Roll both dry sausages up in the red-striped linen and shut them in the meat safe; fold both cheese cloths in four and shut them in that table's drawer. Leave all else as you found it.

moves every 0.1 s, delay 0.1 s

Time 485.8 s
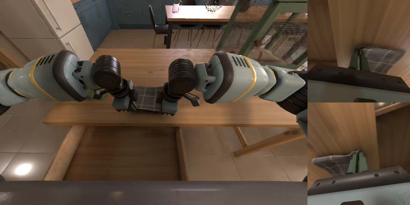C552 R508597313484598514492513401006e593544291 L477595316519598511508487599007e393544286 E500552

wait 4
R501501501 L499502501
R501499501 L499500501499499501500
R501496500499499500500 L499498501
R501493499 L499494500500499501495
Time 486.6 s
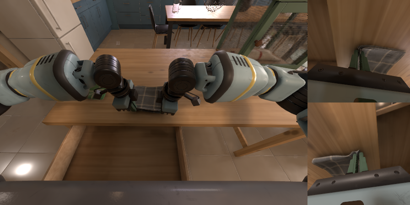C552 R508596313484598514492513401006e593543291 L477595316519598511508488599007e394544286 E500552

R500490499500499500495 L499490499
R500488499 L499488498501499501500
R500487498501499500500 L499488498
R501487498502499499500 L500487497502499500500
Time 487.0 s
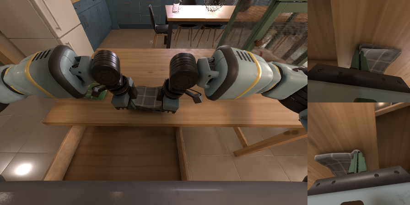C552 R508592313483598513493512401002e593542291 L477592315518598511507487599003e394542286 E500552

R501487498503499499500 L500486497503499500500e498489499
R500488497503500500500e500490500 L500487498
R500490498e500492500 L500490498502500500500
R500494499501500500500e499495500 L500494499
